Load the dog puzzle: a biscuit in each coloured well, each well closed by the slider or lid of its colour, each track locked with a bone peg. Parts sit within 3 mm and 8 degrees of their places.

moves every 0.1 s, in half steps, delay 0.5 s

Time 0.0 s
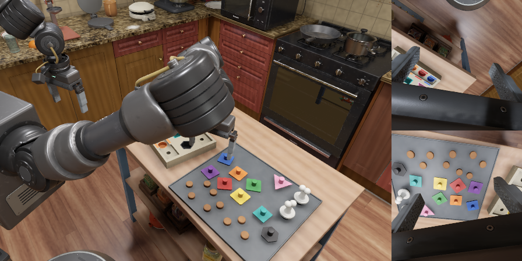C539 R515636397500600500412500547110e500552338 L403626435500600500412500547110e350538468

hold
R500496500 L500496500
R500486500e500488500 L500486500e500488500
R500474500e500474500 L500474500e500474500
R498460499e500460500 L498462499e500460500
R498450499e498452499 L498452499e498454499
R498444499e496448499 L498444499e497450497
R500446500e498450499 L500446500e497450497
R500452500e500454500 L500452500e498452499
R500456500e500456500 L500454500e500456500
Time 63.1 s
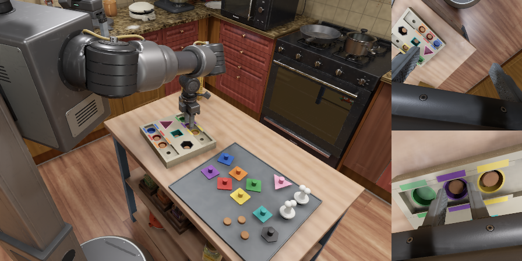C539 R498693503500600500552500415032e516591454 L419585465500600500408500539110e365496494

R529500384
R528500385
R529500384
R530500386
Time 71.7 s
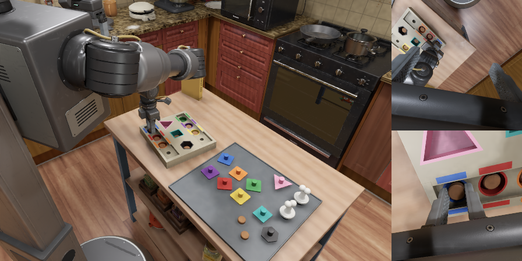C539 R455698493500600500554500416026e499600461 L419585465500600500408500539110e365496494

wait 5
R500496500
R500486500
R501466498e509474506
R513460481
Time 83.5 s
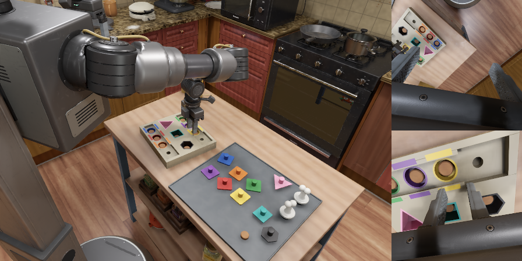C539 R503689480500600500552500415032e535589434 L419585465500600500408500539110e365496494

R540500387e533482391
R539500386e527478389
R539500384e520478385
R541500385e512476383
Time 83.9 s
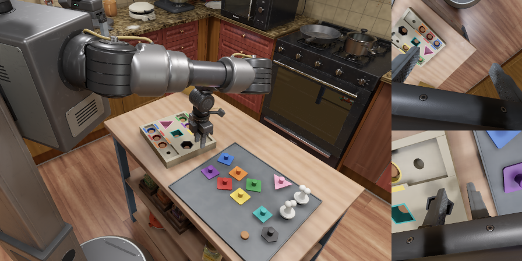C539 R512690456500600500552500415032e546588413 L420585465500600500408500539110e365496494

R541500385e505474381
R539500384e497470385
R539500384
R539500386
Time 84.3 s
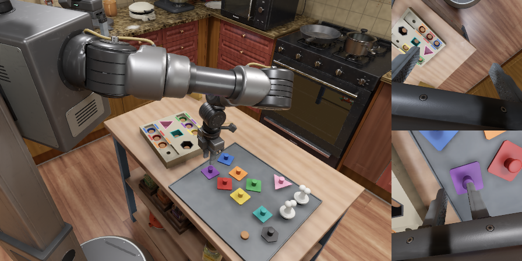C539 R520689434500600500552500415032e552584391 L419585465500600500408500539110e365497494

R540498387
R541500385
R541500385
R539500392
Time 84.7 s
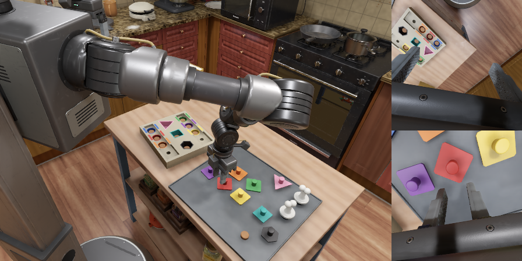C539 R529690410500600500552500415032e552578368 L420585465500600500408500539110e365496494

R534500402
R527504422
R518512449500502500500
R509516473
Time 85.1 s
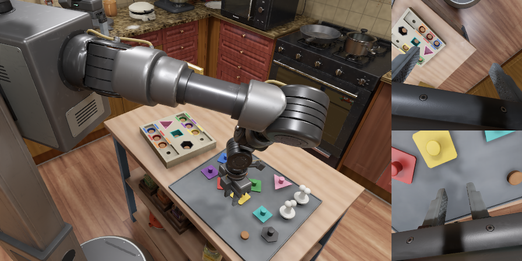C539 R537690388500600500552500415032e548570348 L419585465500600500408500539110e365496494

R504510491
hold
hold
hold
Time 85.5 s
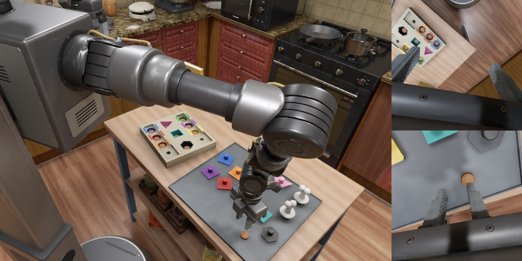C539 R544690370500600500552500415032e544565340 L419585465500600500408500539110e365496494

hold
hold
R500520500
R500538500
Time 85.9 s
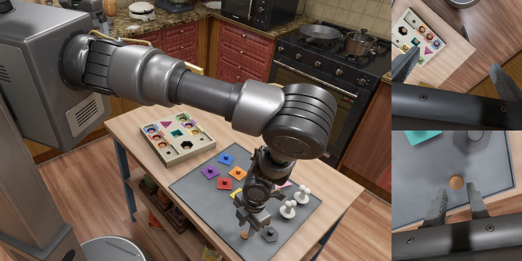C539 R545692368500600500552500414032e545565341 L420585465500600500408500539110e365496494

R498544499
R500534500
R500520500
hold
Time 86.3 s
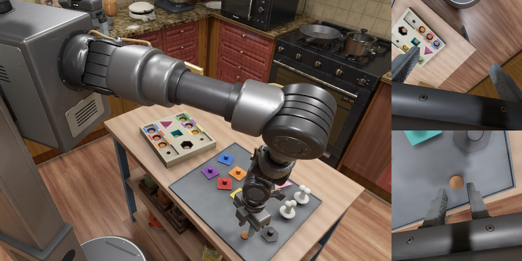C539 R545692368500600500552500414032e545566342 L419585465500600500408500539110e365496494

hold
hold
hold
R500500500500500500492
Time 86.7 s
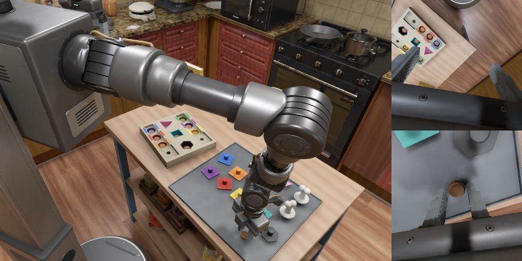C539 R545700367500600500552500414032e547571347 L420585465500600500408500539110e365496494

hold
hold
hold
hold
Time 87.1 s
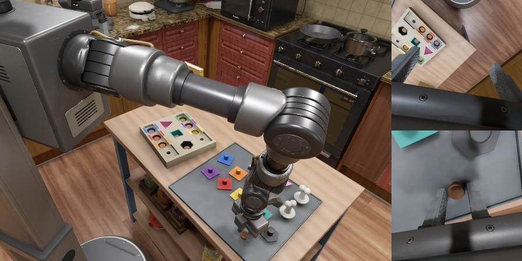C539 R545700367500600500552500414032e547571347 L419585465500600500408500539110e365496494

hold
R497480505
R492462514
R479448540
R464448567
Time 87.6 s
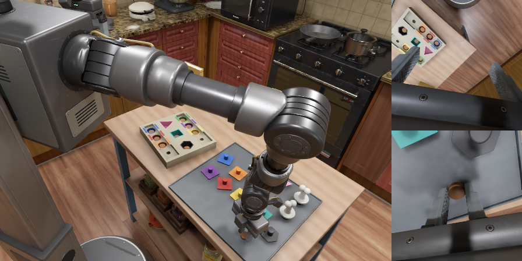C539 R545700367500600500552500414026e547571347 L419585465500600500408500539110e365496494

R454460589
R449476600
R445492605
R445498607
